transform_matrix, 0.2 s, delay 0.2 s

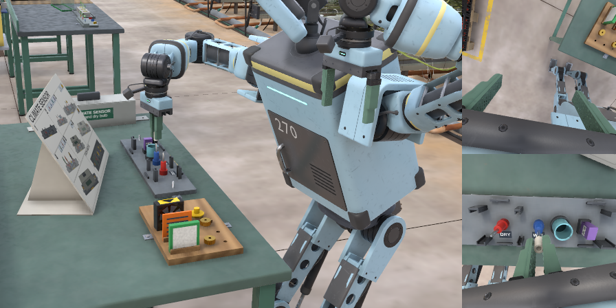R 335 -393 111, 0 0 -100, 9 -100 0, 12. L 282 368 402, 0 0 -100, 0 -100 0, 110. Base. Camera 1077 1249 754, -49 -79 -36, -86 51 4
right matrix: 0.995 0.095 0.003 0.335 0.095 -0.995 -0.003 -0.393 0.002 0.003 -1.000 0.111; gripper: 0.012
left matrix: 1.000 -0.002 -0.002 0.282 -0.002 -1.000 0.004 0.368 -0.002 -0.004 -1.000 0.402; gripper: 0.110
base: 0.000 0.000 0.000

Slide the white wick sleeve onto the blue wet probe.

right matrix: 0.995 0.095 0.003 0.334 0.095 -0.995 -0.003 -0.392 0.003 0.003 -1.000 0.101; gripper: 0.009
